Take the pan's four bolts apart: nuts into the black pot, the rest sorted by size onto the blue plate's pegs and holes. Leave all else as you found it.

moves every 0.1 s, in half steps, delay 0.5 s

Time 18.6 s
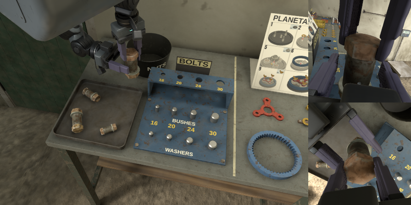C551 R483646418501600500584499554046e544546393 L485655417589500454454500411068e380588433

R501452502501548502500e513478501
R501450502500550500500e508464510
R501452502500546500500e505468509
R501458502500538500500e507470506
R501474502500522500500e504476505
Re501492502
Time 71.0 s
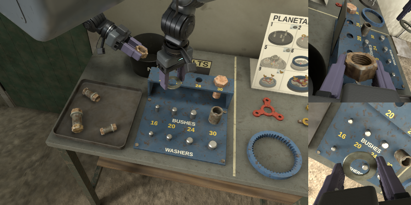C551 R520651388500600500584500555055e579544362 L493658434580543459469471409044e380585438

R557586453e489538436 L516512560509466559500
R541596467e481548467 L518514564513462557500
R528600477 L520512565516462554500
R514586491 L522510564517468545500
R503564497 L521510561515474535500
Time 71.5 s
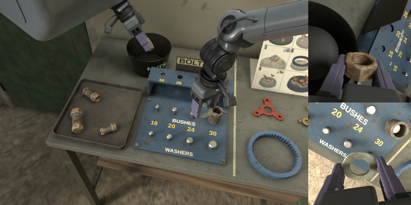C551 R543662369500600500584500555055e589546330 L498661449550582474513463408044e394587447

R500534500 L511506534508484521500
L504502509
L499502498501500502500
hold
L500500500
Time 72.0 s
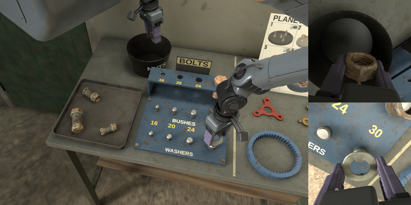C551 R553687361500600500584500555055e584558323 L504665466509599496555491417044e425586454

R501500502 L500504500
R499508503 L499530503
R501516502 L499560503
R500520500 L498578501
R500520500 L502586499
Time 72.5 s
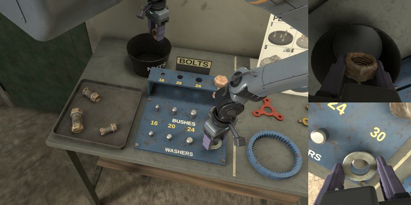C551 R553692360500600500584500555055e582561324 L505666471500600500561500421044e434584455

R500526500 L502586499
R501528502 L500580500
R499518503 L501564502
R499506503500500500511 L501544502501500497514
L501522502
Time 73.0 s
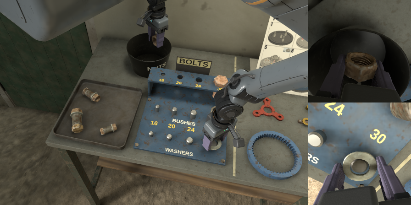C551 R554694361500600500584500555055e581563326 L505677471499600500561500421044e435585453

hold
hold
L498500501
hold
hold
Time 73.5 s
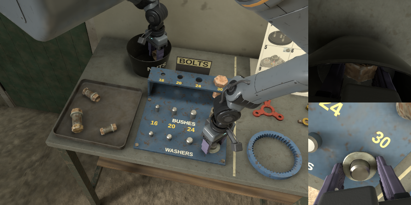C551 R554700361500600500584500555055e579566327 L505696471500600500561500421044e444585448

hold
R502464499e517474494 L502466499
R502426499500500500487e533450481 L502426499500500500503
R501398504e538438471 L501400502
R495386504e537434467 L497394499
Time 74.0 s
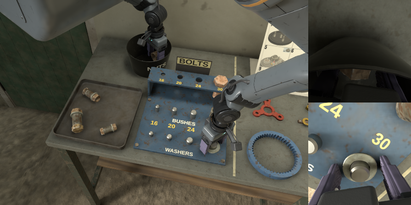C551 R553700361500600500584500555066e579566327 L505697471501600500561500421058e444586448

R490378512e531434473 L491408493499506503500
R484378519e523442483 L483430483499512503500
R475384531e517452504 L461460459500524500500
R464394541e514460531 L438486432501538502500
R453406556 L421500416501550502500e425506499
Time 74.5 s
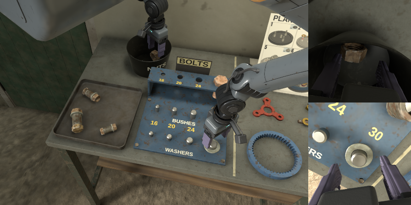C551 R553686361500600500584500555066e584557323 L505683471501600500561500421058e436586452

R447420569 L419504411501560502500e419498505
R435442582 L415506410501566502500
R428462587 L415508406499572503500
R424478593 L413506407499576503500
R423490595e448512622 L416506408501578502500
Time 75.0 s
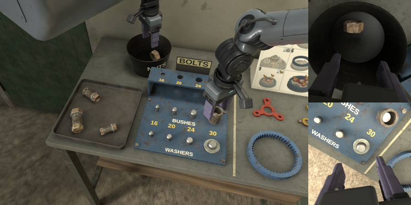C551 R548654368500600500584500555053e591542322 L497668462500600501546501411061e424587452

R422500594500502500500e438496624 L417506410501578502500
R429502589e433488613 L416506408501578504500
R441500576e441496582 L417506410501576504500
R457500555 L418508407501572502500
R476500528 L419510409501568502500
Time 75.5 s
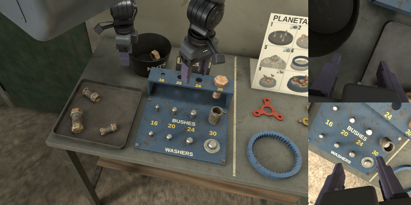C551 R530639390500600500584500555053e585542350 L474669437500600502483502401061e403586452

R493500509 L419516411499562503500
L425526415499552503500e508490516
L431534425501542502500e521504505
L451544448501528502500e530514499
L476546477500514500500
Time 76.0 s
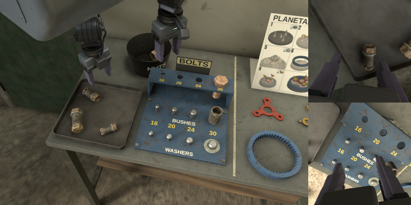C551 R513640411500600500584500554053e570542376 L451671412499600504422502438061e389580453

L493530492500506500500
L497510497
hold
hold
L504518488499498498500
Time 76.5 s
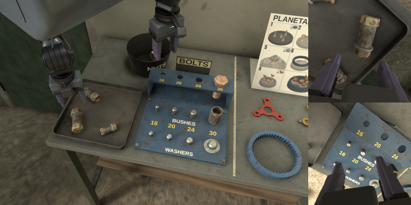C551 R511640412500600500584500554053e569542377 L432679391499600505403500478061e392579456

L505540474
L505554473498498501500
L502560482
L501556491500498500500
L501544497
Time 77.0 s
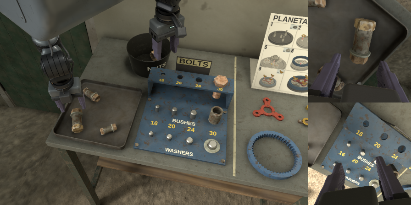C551 R512640413500600500584500554053e569542377 L431682390499600505402500480061e394581455

L501524502
hold
L500500500
L499500498500500500460
L500500500500500500460
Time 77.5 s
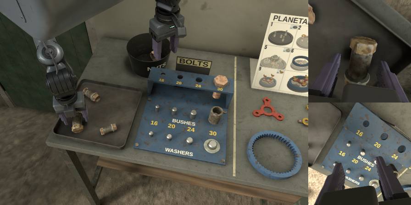C551 R512640413500600500584500554053e569542377 L432696385499600505402500478061e399588447

L500500500500500500460
hold
L500500500500500500460
L500500500500500500460
L501500502500500500490
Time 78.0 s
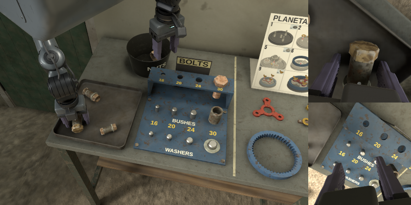C551 R512640413500600500584500554053e569542377 L432700385499600505402500478061e400589446

L501500502500500500490
L500500500500500500490
hold
hold
hold
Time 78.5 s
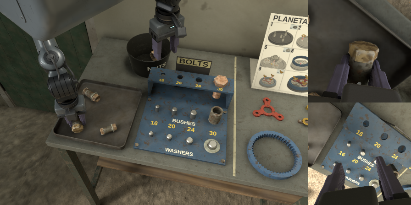C551 R512640413500600500584500554053e569542377 L432700385499600505402500478034e400589446

hold
L502476499
L502448499
L501418502
L503396503499498496500
L517394506489490483500
L533406513479480467500e492438569
L549424527473474457500e454434547
L560440533467470453500e426434526
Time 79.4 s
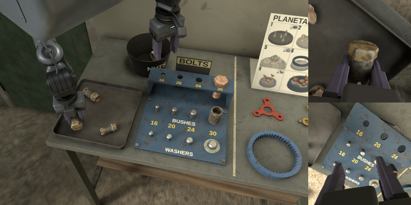C551 R512640413500600500584500554053e569542377 L432692385499600505402500478034e399587448

L565458537465470451500e437440520
L569468540461472453500e459452516
L567476537458474456500
L564482538454476457500
L563484536452478458500
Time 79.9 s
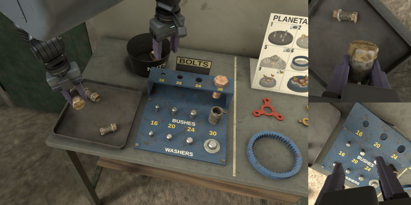C551 R512639413500600500584500554053e569542377 L441668389525596490410519461034e391573462

L562484539450482459500
L564484540447484460500
R494500502 L566484544447486460500
R464500507e473502525 L569482547447490462500
R430498513e448488554 L570482549449496466500
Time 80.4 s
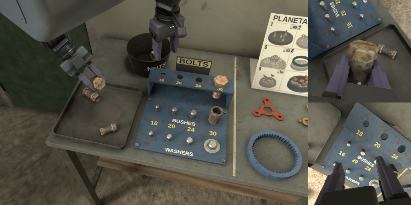C551 R512639413500600500584500554053e569542377 L459661399566568469435531430034e381562466

R403498521e425490567 L561484548458498473500
R394496525 L548488537469500480500
R403498520 L526492518483500489500
R428498514 L508496505
R462498508
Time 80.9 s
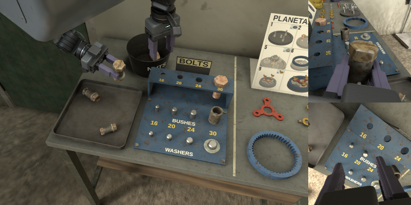C551 R506640413500600500584500554053e567542379 L477657411588519456453511412034e386571462

R488500502
hold
hold
hold
R501520502499498498500
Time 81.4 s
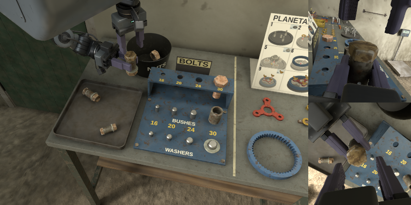C551 R483639419500600500584500554053e547543393 L485655417589500454454500411034e392580455

R503540501499496496500
R500542500
R500532500
R502518499
R500506500500500500500
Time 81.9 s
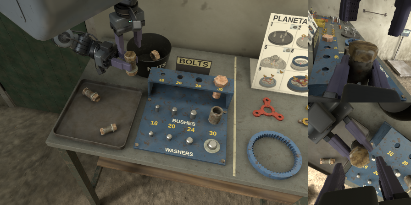C551 R482639419500600500584500554053e546543393 L485655417589500454454500411034e392580455

hold
R500500500500500500470
hold
hold
hold
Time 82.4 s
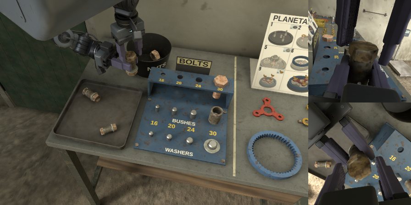C551 R483648419502600499583499556053e543548393 L485655417589500454454500411034e392580455

hold
hold
hold
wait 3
L500498500499500498523
hold
